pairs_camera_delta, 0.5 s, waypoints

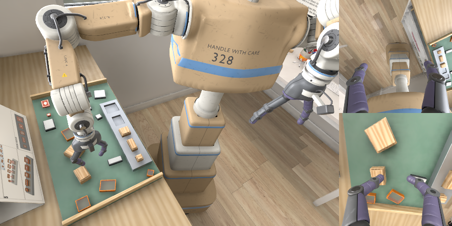R -284 165 745, -14 66 74, 77 -40 50, 52, tips 0 -35 146, 0 34 146. L 301 19 562, -15 66 74, -98 -3 -17, 126, tips 0 75 146, 0 -74 147. Base. Camera 767, 15 -66 -74

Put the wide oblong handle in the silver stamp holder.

R: position x=-29 y=+37 z=-26 rotation rx=+0.2 ry=-2.3 rz=-1.8 grip=+1 thumb thumb_x=+0 thumb_y=+0 thumb_z=+0 index index_x=+0 index_y=+0 index_z=+0 | L: position x=+0 y=+0 z=+0 rotation rx=+0.1 ry=+0.0 rz=+0.0 | base forward=+0 left=+0 turn_left=+0.0
